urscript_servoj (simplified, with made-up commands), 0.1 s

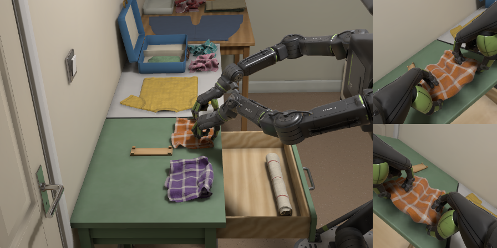R joints 63 51 -78 82 62 -36 31, 609 -263 809, 9 17 -98, 98 17 12, 42, tips 15 18 124, 24 75 125, 6 75 125, -10 40 67, -21 39 60. L joints 69 -3 -87 59 33 -53 70, 604 -134 806, 8 -18 -98, -98 16 -11, 36, tips 15 -22 124, 24 -73 125, 6 -74 125, -10 -40 65, -21 -39 59. Torso joints 383. Base. Camera 587 1552 1828, 5 -87 -50, -100 -4 -3
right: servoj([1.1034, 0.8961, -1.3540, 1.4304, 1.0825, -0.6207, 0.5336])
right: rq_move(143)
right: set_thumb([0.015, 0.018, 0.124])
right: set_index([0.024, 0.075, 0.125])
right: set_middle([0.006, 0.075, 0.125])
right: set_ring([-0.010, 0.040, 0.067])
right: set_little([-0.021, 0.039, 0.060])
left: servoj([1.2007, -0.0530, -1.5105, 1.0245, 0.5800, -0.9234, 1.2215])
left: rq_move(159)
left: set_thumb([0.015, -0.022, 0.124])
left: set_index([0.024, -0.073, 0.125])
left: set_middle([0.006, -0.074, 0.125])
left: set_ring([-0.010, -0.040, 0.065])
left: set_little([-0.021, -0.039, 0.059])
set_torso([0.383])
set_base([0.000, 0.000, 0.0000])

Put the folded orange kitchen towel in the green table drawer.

right: servoj([1.0854, 0.8851, -1.3553, 1.4104, 1.0720, -0.6008, 0.5314])
right: rq_move(144)
right: set_index([0.023, 0.075, 0.125])
left: servoj([1.1843, -0.0582, -1.5144, 1.0071, 0.5644, -0.9067, 1.2255])
left: rq_move(144)
left: set_thumb([0.015, -0.018, 0.124])
left: set_index([0.024, -0.075, 0.125])
left: set_middle([0.006, -0.076, 0.125])
left: set_ring([-0.010, -0.040, 0.066])
left: set_little([-0.021, -0.039, 0.060])
